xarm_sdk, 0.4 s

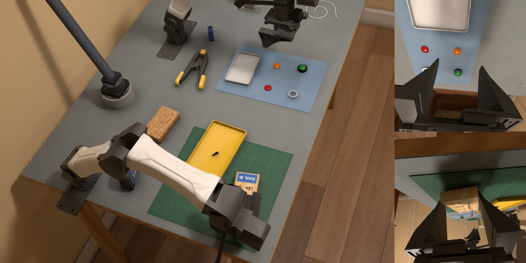R 516 -279 20, -7 59 -81, -99 -16 -3, 60. L 402 285 110, 3 -3 -100, 10 99 -2, 75. Camera 755 -713 1071, -34 50 -80, 90 41 -13
right.set_servo_cartesian([515.6, -278.9, 20.5, -177.9, 36.0, -79.8])
right.set_gripper_position(681)
left.set_servo_cartesian([401.9, 285.0, 109.8, -178.7, 1.8, 174.3])
left.set_gripper_position(850)

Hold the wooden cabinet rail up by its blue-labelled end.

right.set_servo_cartesian([518.5, -247.8, 53.4, -177.5, 35.3, -80.8])
right.set_gripper_position(567)
left.set_servo_cartesian([415.1, 218.7, 120.7, -175.8, 10.7, 152.4])
